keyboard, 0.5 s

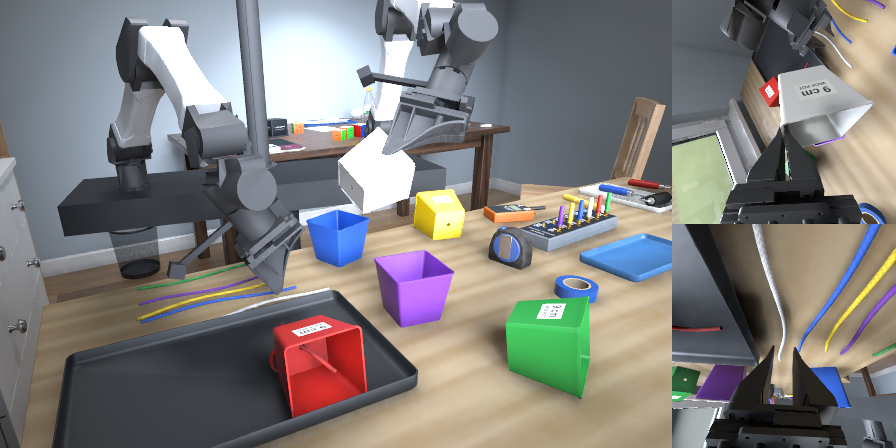R -109 333 651, 51 84 21, -38 0 92, 25. L 73 121 654, -41 69 -60, 14 70 70, 1. Camera 364, -1 34 94, 100 3 0

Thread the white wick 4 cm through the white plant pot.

R> f17 w1 i1 L> x1
